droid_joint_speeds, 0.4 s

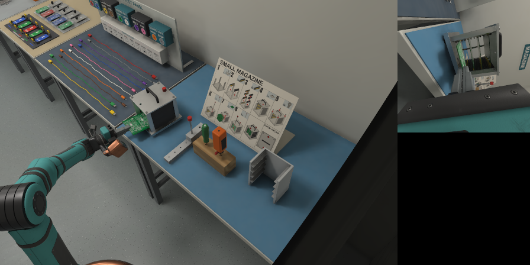R joints -44 7 123 73 -63 43, 682 341 53, 96 -25 -11, 11 -2 99, 1. Base. Camera 174 -600 1142, 47 45 -76, 61 -78 -8

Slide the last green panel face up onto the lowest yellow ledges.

[0.11, 0.06, -0.07, -0.05, 0.11, 0.00, 0.99, 0.000, 0.000, 0.000]
